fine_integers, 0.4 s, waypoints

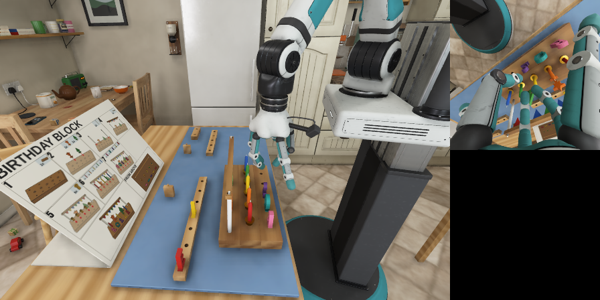R 335 345 158, 0 0 -100, 97 23 0, 25, tips 0 -21 146, 111 -36 131, 12 16 147, -12 16 147, -111 -36 131. Base. Camera 311 825 473, 25 -83 -51, -96 -27 -2
33538,34484,15810,19507,24586,-41,2472,0,-2060,14630,11060,-3577,13132,1200,1634,14654,-1200,1625,14696,-11146,-3605,13056,0,0,0

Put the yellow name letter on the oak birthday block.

33554,34494,15774,19507,24588,-36,7056,0,-5287,15299,10076,-3270,13820,3114,4254,15211,-3114,4247,15253,-10051,-3232,13849,0,2,0
